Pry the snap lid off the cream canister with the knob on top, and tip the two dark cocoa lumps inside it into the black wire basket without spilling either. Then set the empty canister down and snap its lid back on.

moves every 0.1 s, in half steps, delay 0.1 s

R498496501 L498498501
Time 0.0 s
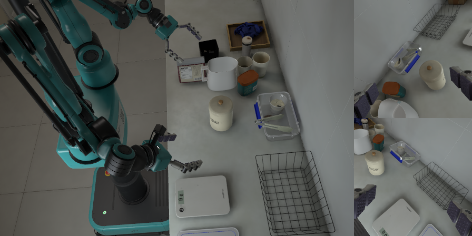C555 R482727378561565546563497422116e381636416 L485741502569560460438521424116e374637498

R501500513502498499500 L500494500
R507506534504494499500 L503488497501502504500
R515514563505490496500 L510478492500504506500
R524520587507484495500 L515472490502506510500
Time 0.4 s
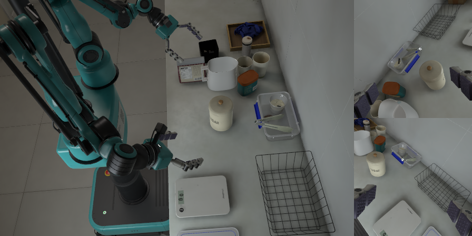C555 R484729385559563549565498424116e382636415 L487739501567562460437519425116e372637497

R531526608509480494500 L520464486503508512500
R532528618510478494500 L524458484503510514500
R532530623510478494500 L527452481503512514500
R532528623510478494500 L529448480504512516500
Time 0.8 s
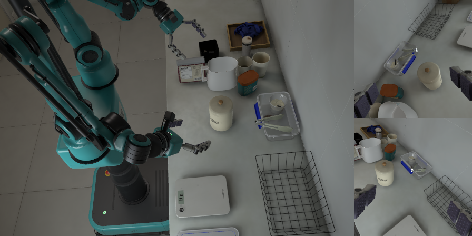C555 R489733402555559559573499432116e386636411 L491733499560568458432516429116e369637497

R532528623510478494500 L530446477502514516500
R532528623512478493500 L530446477503514518500
R532530623512478493500 L532446477503514518500
R535530624512478493500 L532446477503512518500
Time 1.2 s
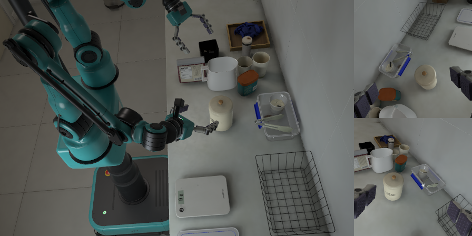C555 R496740426548552570582500443116e397637407 L497723494547576455424509435116e371637498

R534530622510478494500 L530448479504512516500
R534528622510478494500 L527452481501510514500
R531528621510478494500 L522458485503510512500
R529526615510480494500 L518462486502508510500
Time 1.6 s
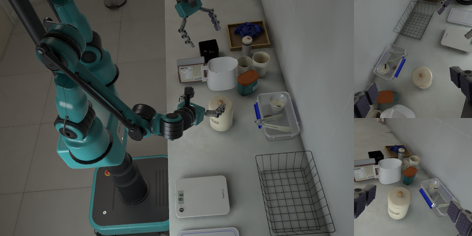C555 R501745444542547578588500453116e413641406 L501716492538580454420503440116e377636500

R524522598509482494500 L513470488501506508500
R519516574507486495500 L510478492500504506500
R510510546 L504486494
R504502522
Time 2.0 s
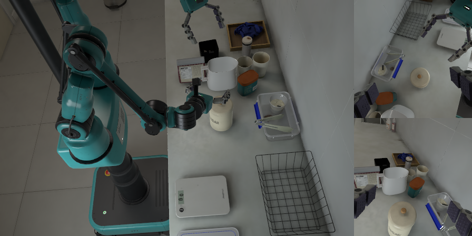C555 R505748459536543583592500460116e424645409 L504713490533582453418500442116e380636501

R499498507502498499500 L497494499500502500500
R498496501
hold
hold
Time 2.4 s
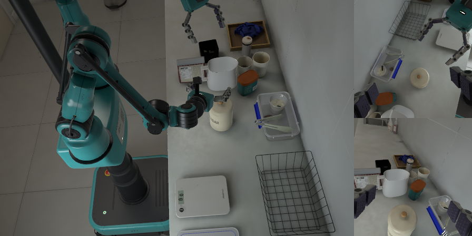C555 R505749460535542584592500461116e425646409 L504712490533582453418500443116e381636501

hold
hold
R496496500 L496496500
R496494500 L495494498
hold
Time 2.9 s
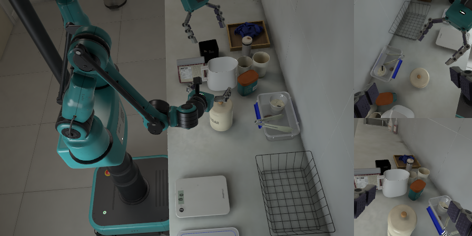C555 R505748460535542584592500461116e425646409 L504712490533582453418500443116e380636501

hold
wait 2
R497500499 L498500501
R497506499e502510499 L498506501e504510500
R497516499e502522499 L496516501e504520500
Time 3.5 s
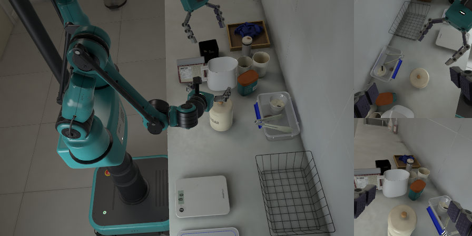C555 R505748460535542584592500461116e425646409 L504712490533582453418500443116e380636501

R498528501e500534500 L497528499e503534501
R498540501e500544500 L497540499e503544501
R498550501e506552500 L497550499e504550500
R497560499e514560499 L498560501e507552501
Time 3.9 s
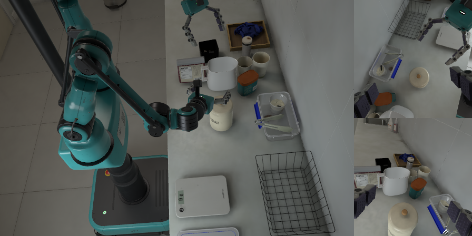C555 R505754460535542584592500461116e426653409 L504718490533582453418500443116e380643501

R497560499e513560499 L498560501e507552501
R497554499e508556499 L498554501e504552500
R498550501e503552501 L496548500e503552501
R498546501e498550501 L496544500e503550501
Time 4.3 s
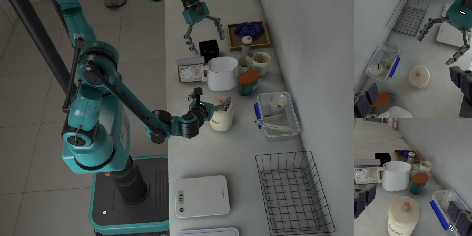C555 R505766460535542584592500461116e427663409 L504730490533582453418500443116e381652501

R498546501e503550501 L496546500e504550500
R497546499e500550500 L498546501e504550500
R497546499e498550501 L498546501e504550500
R497544499e498550501 L498544501e504550500
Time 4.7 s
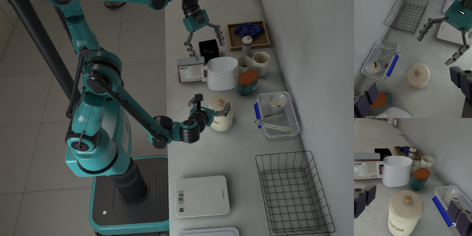C555 R505774460535542584592500461116e427671409 L504738490533582453418500443116e381661501

R498546501e500552500 L497548499e504552500
R498550501e503554501 L497550499e504552500
R498550501e503554501 L497550499e504552500
R497546499e500552500 L498546501e503552501
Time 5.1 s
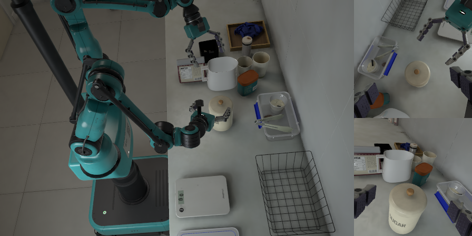C555 R505782460535542584592500461116e427680409 L503746490533582453418500443116e381669501

R497546499e498552501 L498546501e503552501
R497548499e500552500 L497548499e504552500
R498550501e504554500 L497550499e504550500
R500550500e504552500 L497548499e504550500
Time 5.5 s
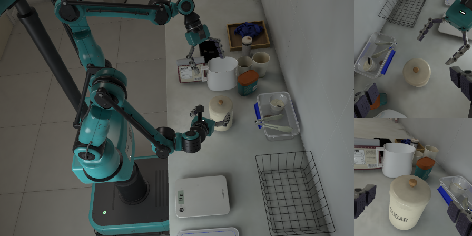C555 R505791460535542584592500461116e427689409 L503755490533582453418500443116e381678501

R498546501e502550499 L498546501e503550501
R497546499e500550500 L498546501e503550501
R497544499e498550501 L498546501e503550501
R497546499e498550501 L497546499e503550501
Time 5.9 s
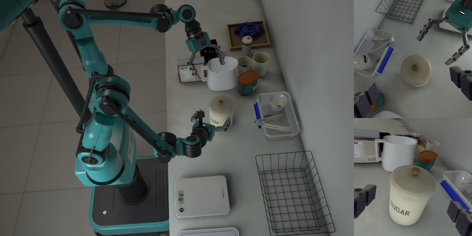C555 R505800460535542584592500461116e427697409 L504763490533582453418500443116e381687501

R498544501e498550501 L497544499e503550501
R498542501e496548501 L497542499e500552500
R498536501e487546501 L498536501e500552500
R497526499e489536500 L498526501e500540500
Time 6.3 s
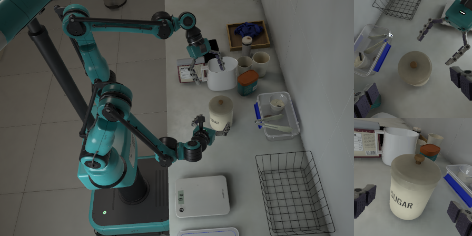C555 R505808460535542584592500461116e426706409 L504771490533582453418500443116e381696501

R497514499e494522500 L498514501e500524500
hold
hold
hold
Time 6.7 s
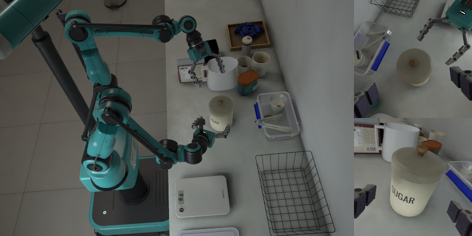C555 R505810460535542584592500461116e425708409 L504774490533582453418500443116e380699501

R507508517 L503510492500500500486
R515518537 L509522484500500500460
R525532561 L519540471500500500460
R532538575 L524552464500500500460
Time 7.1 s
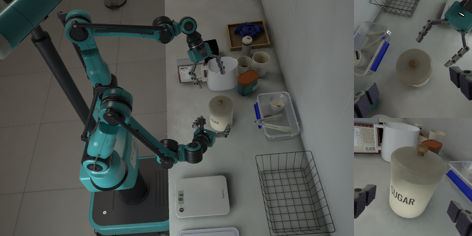C555 R507813465535542584592500461116e429710412 L505778487533582453418500443088e383699501

R532538580 L527558459500498500463
R529534572 L523556461500500500466
R522528560 L518544469
R516520545 L513530478
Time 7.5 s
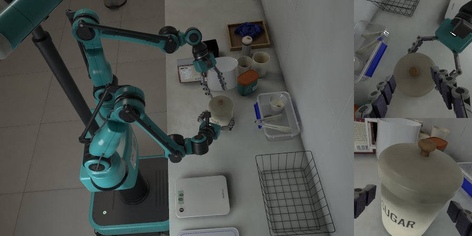C555 R513820478535542584592500461116e437716418 L510788481533582453418500443042e390699502

R509510527 L506516487
hold
R499498503
R498498501500500500460
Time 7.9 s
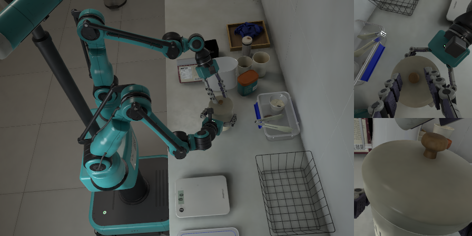C555 R514822481535542584592500461116e439717420 L511790479533582453418500443042e392699502

R500498500500500500460
R499498498500500500460
R499496498500500500460
R497496499500500500490
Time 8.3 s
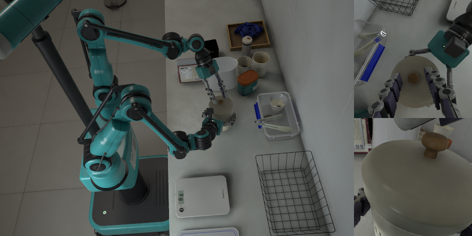C555 R514822481535542584592500461104e439717420 L511790479533582453418500443042e392699502

R497498499500500500490
R497498499500500500490
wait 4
L501508497499498498497
L503518497499498498494
L504524494
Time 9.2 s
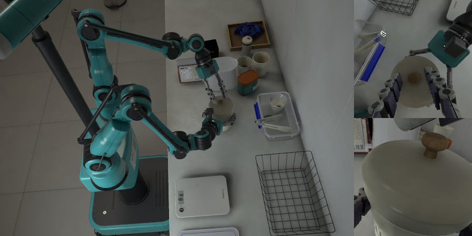C555 R514822481535542584592500461104e439717420 L511791479533582453418500443036e393699502

L504522494500500500500
hold
L499504498
hold
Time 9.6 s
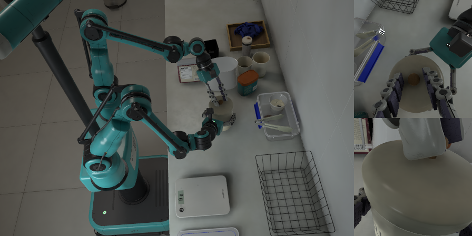C555 R514822481535542584592500461104e439717420 L512795479533582453418500442036e395700502

L498498501500500500464
hold
hold
hold
hold
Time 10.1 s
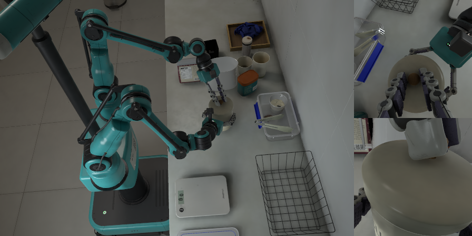C555 R514822481535542584592500461104e439717420 L512795479533582453418500442019e396700502

hold
hold
L500494500497500503500
L500492500494500507500
L501490502493500509500
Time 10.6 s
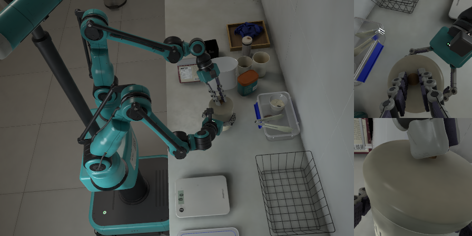C555 R514822481535542584592500461104e439717420 L512794479532582452418498442019e396700502

L501486502493500509500
L497472503498500505500
L490458508502500499500
L475452525504500494500
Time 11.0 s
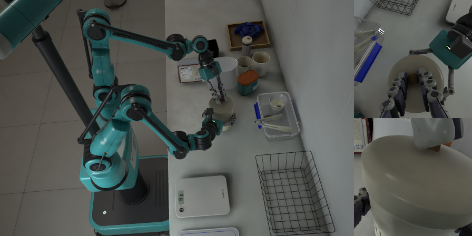C555 R514822481535542584592500461104e439717420 L512791479529582450418494443019e396700502

L458454547505500491500
L443466572
L433478591502500495500
L430486599
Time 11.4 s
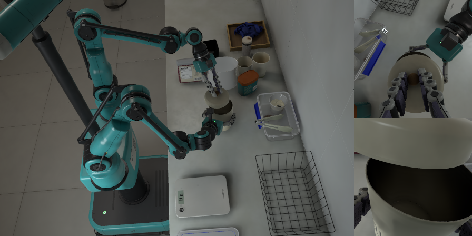C555 R514822481535542584592500461104e439717420 L504785490532581452418498442019e385699501

L433490596504500499500
L445494578
L458496556
L476496531
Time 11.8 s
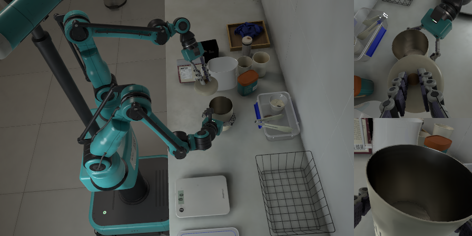C555 R514822481535542584592500461104e439717420 L495784503533581453418500442019e378699500

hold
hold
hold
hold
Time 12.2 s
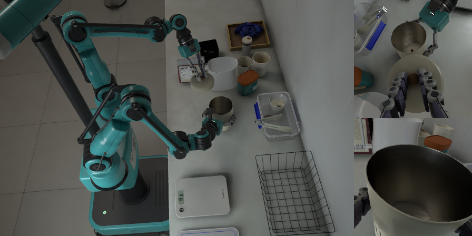C555 R514822481535542584592500461104e439717420 L493784506533582453418500442019e378699500

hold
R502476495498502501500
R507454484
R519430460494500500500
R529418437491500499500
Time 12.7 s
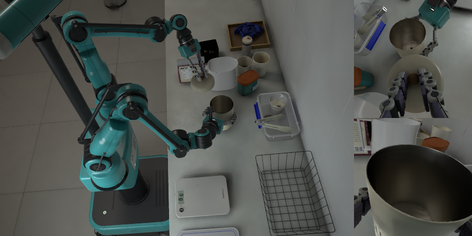C555 R516814477535545582592500461105e434713418 L493784506533582453418500442019e378699500

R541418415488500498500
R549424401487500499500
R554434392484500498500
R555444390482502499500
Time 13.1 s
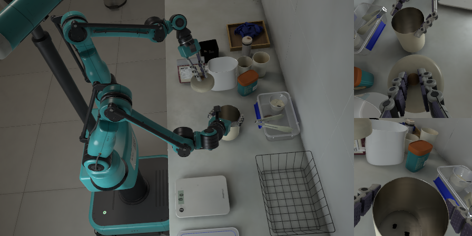C555 R525802461535552578592496462106e424707412 L493784506533582453418500442019e378699500

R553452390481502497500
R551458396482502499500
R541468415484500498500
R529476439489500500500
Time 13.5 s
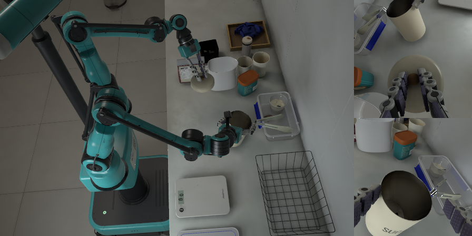C555 R533796444535559573592491463105e422707408 L493784506533582453418500442019e378699500

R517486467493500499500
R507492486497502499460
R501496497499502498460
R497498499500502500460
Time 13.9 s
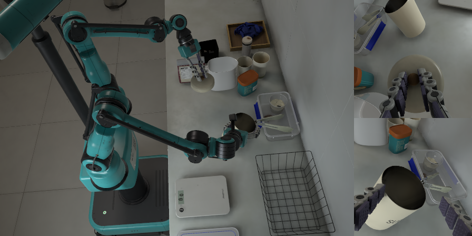C555 R535794441536560571592490462075e422707407 L493784506533582453418500442019e378699500

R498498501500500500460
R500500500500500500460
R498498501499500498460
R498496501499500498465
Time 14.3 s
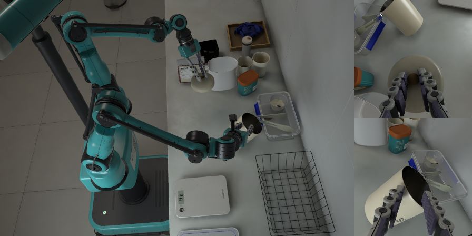C555 R535795441536560571592490462016e422707407 L493784506533582453418500442019e378699500

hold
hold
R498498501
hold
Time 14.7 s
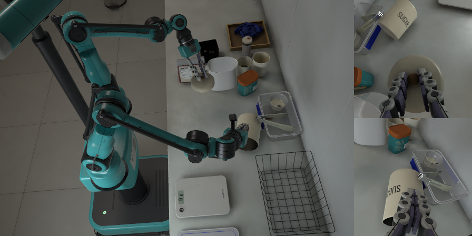C555 R535795441536560571592490462000e422707407 L493784506533582453418500442019e378699500

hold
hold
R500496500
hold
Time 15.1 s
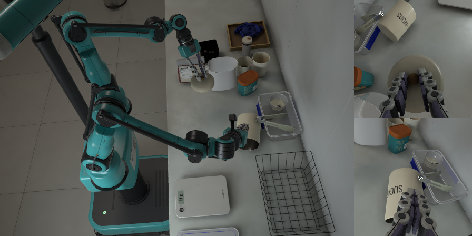C555 R535795441536560571592490462000e422707407 L493784506533582453418500442019e378699500

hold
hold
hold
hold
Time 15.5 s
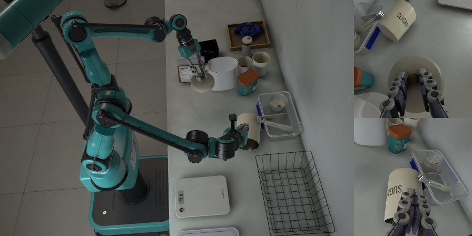C555 R535795441536560571592490462000e422707407 L493784506533582453418500442019e378699500

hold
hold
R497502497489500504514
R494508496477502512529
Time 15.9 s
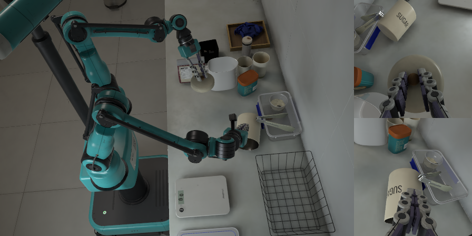C555 R535795441535563569592490463000e422707407 L493784506533582453418500442019e378699500

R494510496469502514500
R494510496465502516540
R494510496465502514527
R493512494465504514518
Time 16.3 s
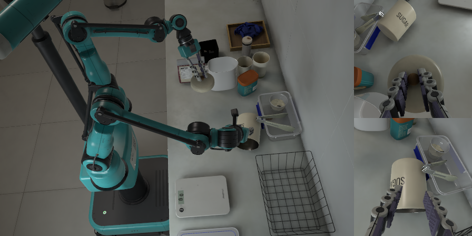C555 R534797440530577557593491463043e420706410 L493784506533582453418500442019e378699500

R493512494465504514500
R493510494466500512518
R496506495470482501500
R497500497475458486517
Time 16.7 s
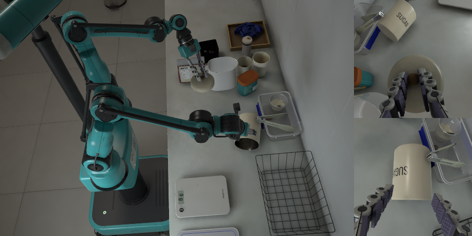C555 R534800439524588540594489467072e420706412 L493784506533582453418500442019e378699500

R497498499475428471500
R498496501475406458518
R498496501472394453500
R497496499470390452518
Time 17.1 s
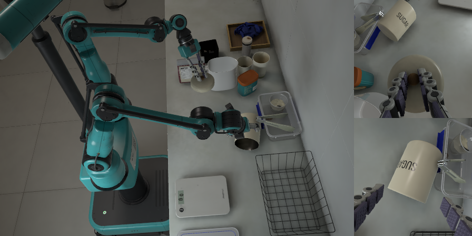C555 R534800439524589539590465525104e420706412 L493784506533582453418500442019e378699500

R497496499470388452500
R497498499470386452500
R498498501470386452500
R500498500470388452500
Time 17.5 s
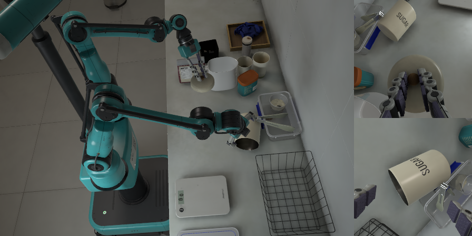C555 R534800439524589539548455575116e420706412 L493784506533582453418500442019e378699500

R498496501470388452500
R497496499470388452500
R497496499470388452500
R497496499470388452500
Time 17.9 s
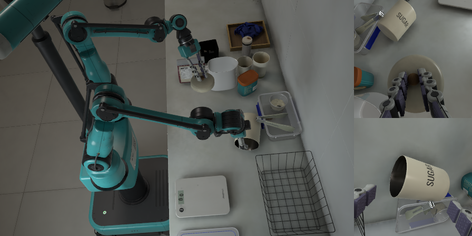C555 R534800439523589539469469590116e420706412 L493784506533582453418500442019e378699500

R498496501470388452500
R498496501470388452500
R498498501471394454500
R499498498474402457500
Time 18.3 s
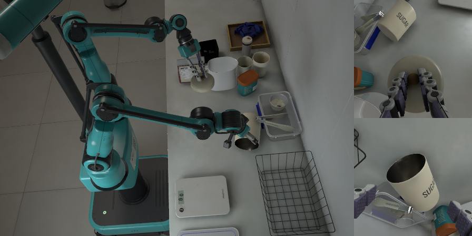C555 R534800439523589539419496559116e420706412 L493784506533582453418500442019e378699500

R497498499477418464500
R497496499483438473500
R497496499490464485500
R498496501495484493500
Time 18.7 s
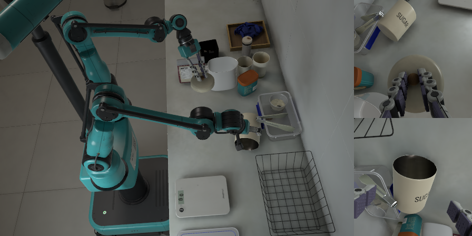C555 R534800439524589538404517521116e420706412 L493784506533582453418500442019e378699500

hold
hold
hold
R502514506
R509536516
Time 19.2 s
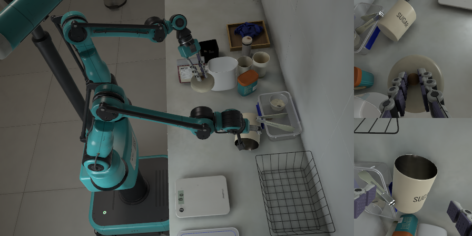C555 R534800439523589538403517519116e420706412 L493784506533582453418500442019e378699500

R517562527502500499500
R523580536
R524588538
R522586539
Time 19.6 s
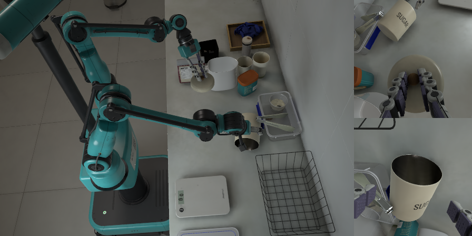C555 R537811444524589539403517519116e429710414 L493784506533582453418500442019e378699500

R517572532
R515558526
R510544520
R509534516
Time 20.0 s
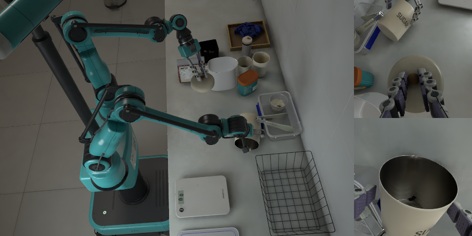C555 R540825450524589539403517519116e437716417 L493784506533582453418500442019e378699500

R504520509
R501508504
hold
R498498501500500500460
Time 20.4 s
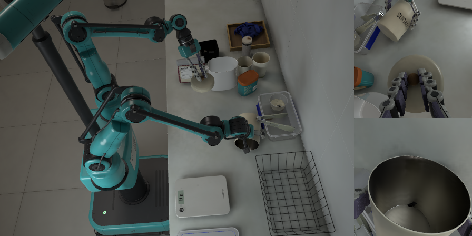C555 R541828451524589539403517519116e439717417 L493784506533582453418500442019e378699500

R498496501500500500460
R498496501500500500460
R499496498500500500460
R499496498500500500490
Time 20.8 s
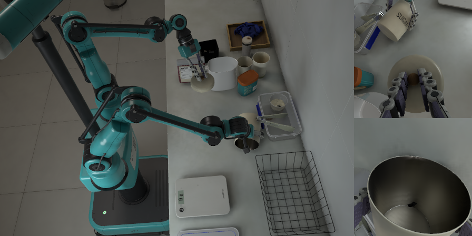C555 R541828452524589539403517519103e439717417 L493784506533582453418500442019e378699500

R499496498500500500490
R497496499500500500490
hold
hold
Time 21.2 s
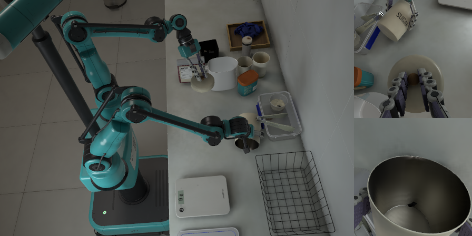C555 R541828451523589539403517519103e439717417 L493784506533582453418500442019e378699500

hold
hold
R483494496498500501500
R467492492
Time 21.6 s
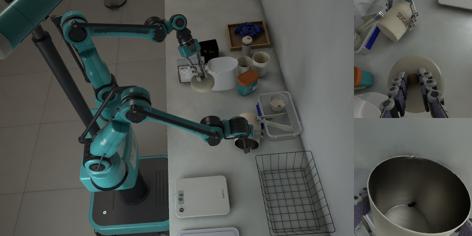C555 R541828451524589539403517519103e439717417 L493784506533582453418500442019e378699500

R452488487496500500500
R448484484494500500500
R452472476486500503500
R457458468478500504500
